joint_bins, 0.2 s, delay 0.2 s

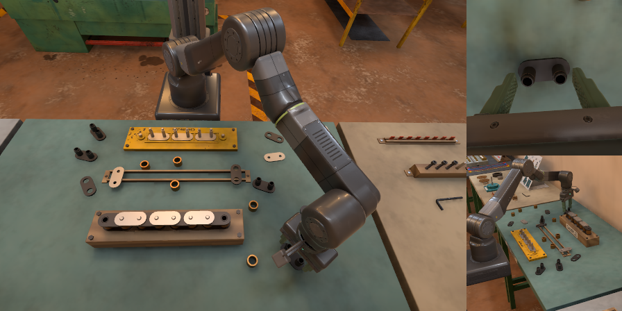R joints -32 65 38 0 76 86, 695 324 36, 0 0 -100, -81 -59 0, 69. Torso joints 441. Base. Camera 837 140 626, -60 5 -80, 2 100 5

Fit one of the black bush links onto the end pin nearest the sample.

128 128 128 128 128 128 160 128 128 128 128
